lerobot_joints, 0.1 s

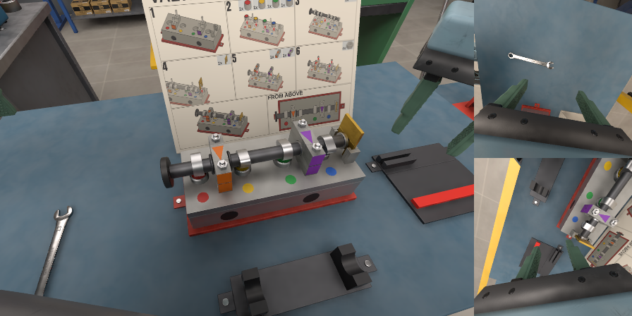R joints 155 45 -97 113 -63 95 97, 434 -191 1040, 1 0 -100, 48 88 1, 50. L joints 144 72 -79 125 116 -112 -11, 362 336 1038, -1 1 -100, 94 35 -1, 96. Torso joints 337. Base. Head 8 51. Camera 212 10 1231, 62 8 -78, 13 -99 0
{"right_j1.pos": 154.5, "right_j2.pos": 44.6, "right_j3.pos": -97.4, "right_j4.pos": 113.0, "right_j5.pos": -62.9, "right_j6.pos": 95.2, "right_j7.pos": 97.1, "right_grip.pos": 46, "left_j1.pos": 144.0, "left_j2.pos": 72.3, "left_j3.pos": -79.2, "left_j4.pos": 125.3, "left_j5.pos": 115.6, "left_j6.pos": -112.0, "left_j7.pos": -11.0, "left_grip.pos": 87, "t1.pos": 336.8, "forward.pos": 0.0, "left.pos": 0.0, "turn_left.pos": 0.0, "pan.pos": 7.7, "tilt.pos": 51.1}

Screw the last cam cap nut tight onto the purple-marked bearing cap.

{"right_j1.pos": 156.1, "right_j2.pos": 51.0, "right_j3.pos": -97.1, "right_j4.pos": 114.0, "right_j5.pos": -62.7, "right_j6.pos": 99.1, "right_j7.pos": 92.7, "right_grip.pos": 46, "left_j1.pos": 143.9, "left_j2.pos": 72.3, "left_j3.pos": -79.2, "left_j4.pos": 125.3, "left_j5.pos": 115.5, "left_j6.pos": -112.0, "left_j7.pos": -11.1, "left_grip.pos": 87, "t1.pos": 336.8, "forward.pos": -0.1, "left.pos": 0.0, "turn_left.pos": 0.0, "pan.pos": 7.7, "tilt.pos": 51.1}
